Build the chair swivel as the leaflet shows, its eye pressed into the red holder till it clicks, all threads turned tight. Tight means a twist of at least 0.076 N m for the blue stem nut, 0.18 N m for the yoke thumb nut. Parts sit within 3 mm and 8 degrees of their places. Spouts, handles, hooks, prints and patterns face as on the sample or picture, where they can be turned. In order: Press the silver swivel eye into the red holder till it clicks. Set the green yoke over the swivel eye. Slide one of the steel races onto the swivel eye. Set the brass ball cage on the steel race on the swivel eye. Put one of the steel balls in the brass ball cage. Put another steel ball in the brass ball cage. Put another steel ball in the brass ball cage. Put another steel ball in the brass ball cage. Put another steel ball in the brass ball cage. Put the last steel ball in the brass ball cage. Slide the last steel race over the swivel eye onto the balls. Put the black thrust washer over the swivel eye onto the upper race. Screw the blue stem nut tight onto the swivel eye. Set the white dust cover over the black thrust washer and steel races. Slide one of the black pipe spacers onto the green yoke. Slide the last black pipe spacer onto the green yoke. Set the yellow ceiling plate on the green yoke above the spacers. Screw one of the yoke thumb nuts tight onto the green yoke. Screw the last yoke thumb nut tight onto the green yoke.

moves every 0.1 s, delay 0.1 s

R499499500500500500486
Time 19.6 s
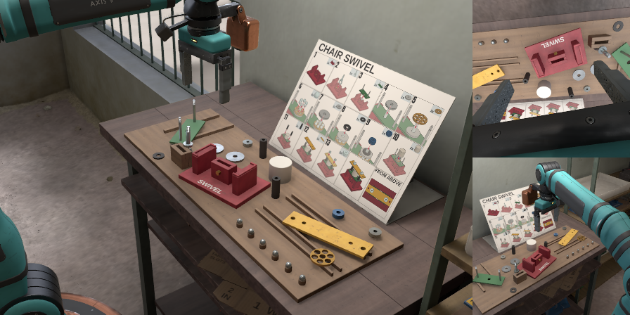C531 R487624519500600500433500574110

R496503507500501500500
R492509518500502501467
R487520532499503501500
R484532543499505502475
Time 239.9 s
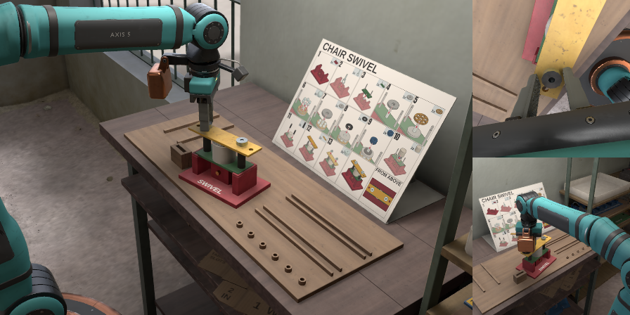C531 R486654538500600500505500400033

R499499499500487500500
hold
R499499500500500500486
hold
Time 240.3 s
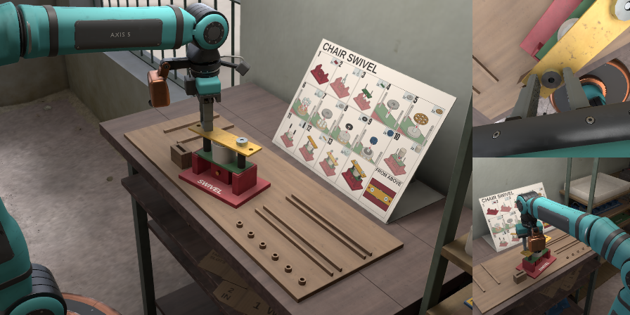C531 R486654538500600500524500403033

hold
hold
R499499500500512500492
R499499500500534500500
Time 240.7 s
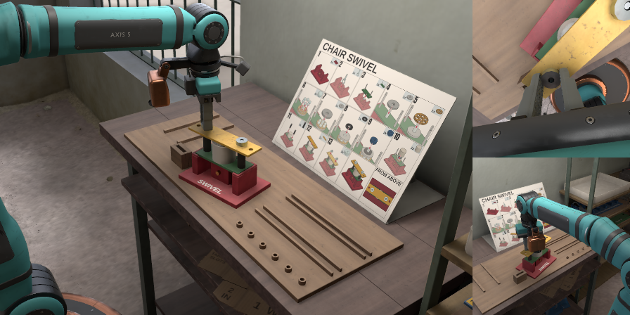C531 R486654538500600500523500403024

R499499500500554500500
R499499499500564500500
R499499499500566500500
R499499499500566500500
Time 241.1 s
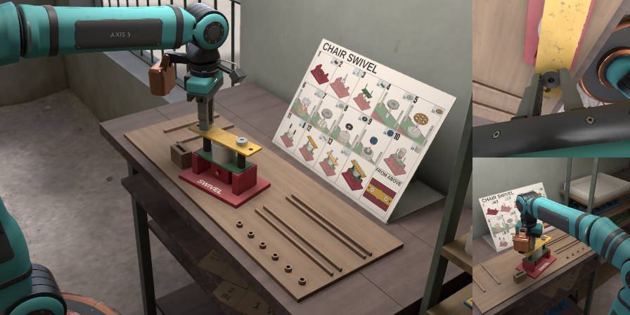C531 R486654538500600500460500408024

R499499499501566500500
R499499499501567500500
R499499499501567500500
R499499500501566500500
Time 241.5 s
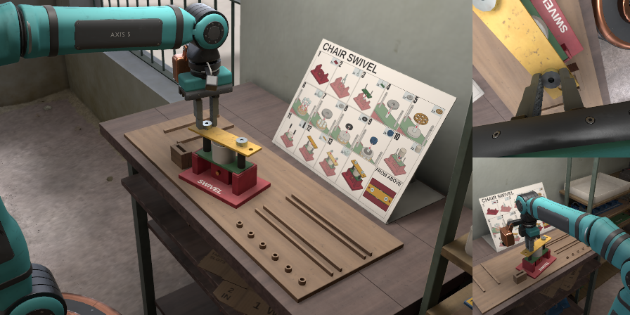C531 R486654538500600500406500467024

R499499500501566500500
R499499500501566500500
R499499500501567500500
R499499500501567500500
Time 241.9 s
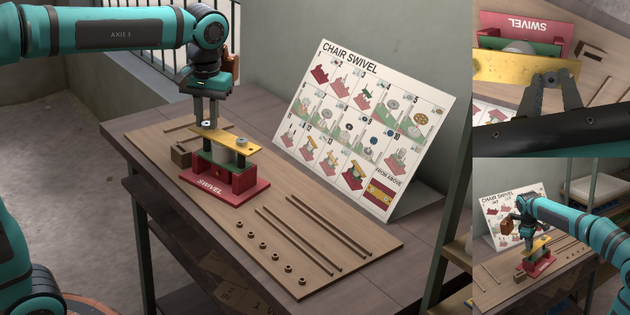C531 R486654538500600499416500555024

R499499500501567500500
R499499500501566500500
R499499500501566500500
R499499500501566500500
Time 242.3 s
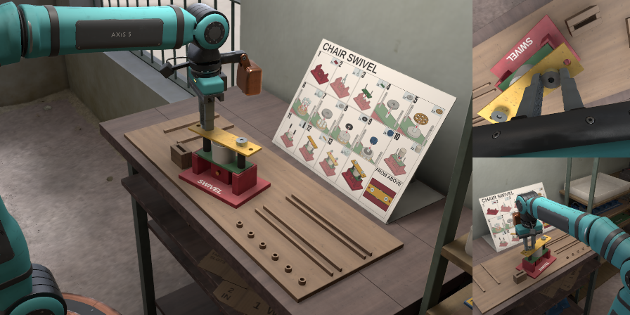C531 R486654538500600499473500596024

R499499500501567500500
R499499500501567500500
R499499500501567499500
R499499500500566499500
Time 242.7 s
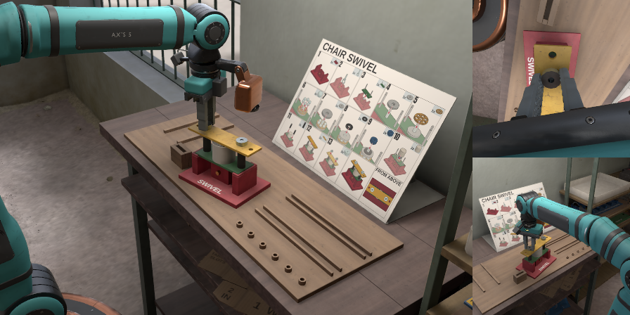C531 R486654538499600500553501585024

R499499500500566500500
R499499500500566500500
R499499500500567499500
R499499500500567499500
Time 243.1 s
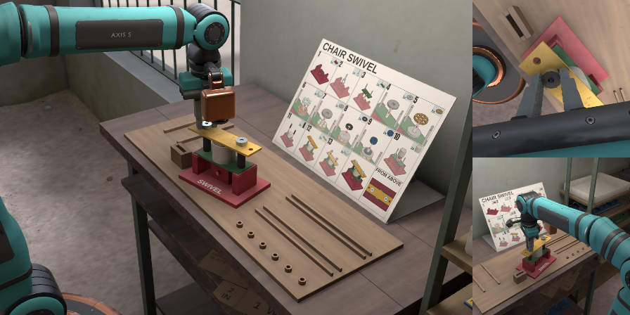C531 R486654538499600500598501519024

R499499500500567500500
R499499500500566500500
R499499500500554500500
R500499500500532500500
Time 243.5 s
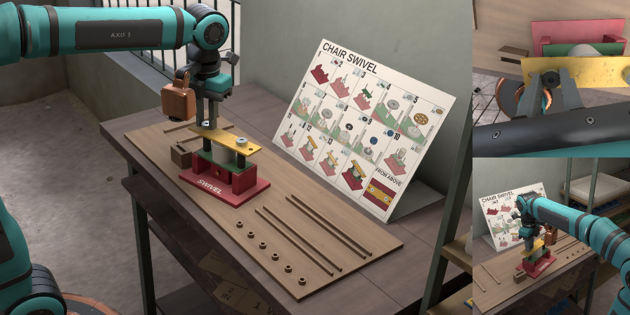C531 R486654538500600500581500442024

R500499500500513500500
hold
hold
hold
